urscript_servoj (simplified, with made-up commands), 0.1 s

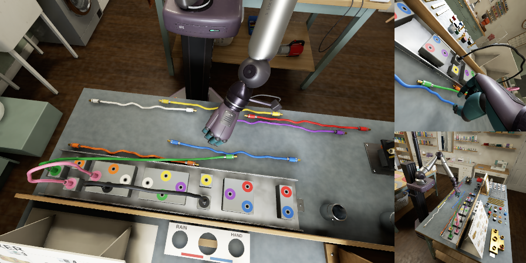R joints -63 54 -43 107 -17 14 62, 518 133 960, -7 -27 -96, 97 -23 -1, 8, tips 15 30 124, 16 63 125, 7 43 75, -10 40 66, -21 39 59. Torso joints 804. Base. Camera 754 101 1506, -41 -5 -91, -13 99 1
servoj([-1.0936, 0.9442, -0.7467, 1.8756, -0.2931, 0.2460, 1.0832])
rq_move(234)
set_thumb([0.015, 0.030, 0.124])
set_index([0.016, 0.063, 0.125])
set_middle([0.007, 0.043, 0.075])
set_ring([-0.010, 0.040, 0.066])
set_little([-0.021, 0.039, 0.059])
set_torso([0.804])
set_base([0.000, 0.000, 0.0000])

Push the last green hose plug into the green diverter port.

servoj([-0.9444, 0.9184, -0.6771, 1.9183, -0.4232, -0.0609, 0.9249])
set_index([0.015, 0.063, 0.125])
set_little([-0.021, 0.039, 0.060])
set_base([0.000, 0.000, 0.0002])
